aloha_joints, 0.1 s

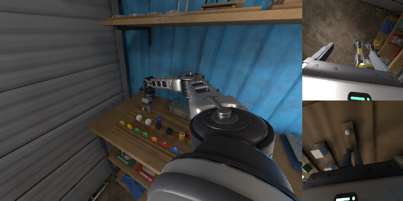R joints 71 71 -87 55 -86 74 -16, 421 -592 42, 0 1 -100, 0 -100 -1, 11. L joints -9 127 29 112 130 -90 35, 340 301 354, 0 0 -100, 0 -100 0, 110. Torso joints 462. Base. Head -58 32. Camera 87 -76 507, 45 -72 -53, -85 -53 0
[-0.149, 2.219, 0.506, 1.962, 2.276, -1.576, 0.612, 1.00, 1.242, 1.235, -1.524, 0.962, -1.501, 1.297, -0.286, 0.10, 0.462, 0.000, 0.000, 0.000, -1.013, 0.559]

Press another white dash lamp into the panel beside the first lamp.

[-0.149, 2.219, 0.506, 1.962, 2.276, -1.576, 0.612, 1.00, 1.243, 1.235, -1.524, 0.963, -1.502, 1.298, -0.286, 0.00, 0.462, 0.000, 0.000, 0.000, -1.011, 0.559]
